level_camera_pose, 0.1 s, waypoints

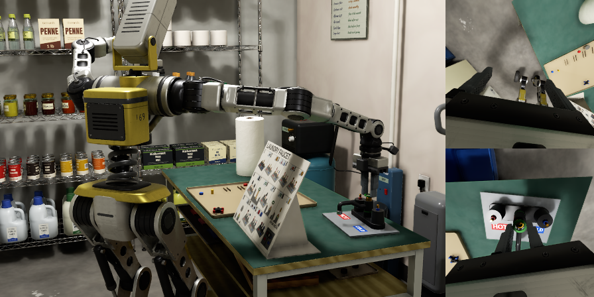R 464 474 1644, 0 100 0, 49 0 -87, 28. L -312 172 2227, 0 100 0, 91 0 -41, 110. Base. Camera 581, 0 19 98, 100 2 0
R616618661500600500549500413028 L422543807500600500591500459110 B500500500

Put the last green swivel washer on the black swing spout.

R616620661500600500549500413001 L422543807500600500591500458110
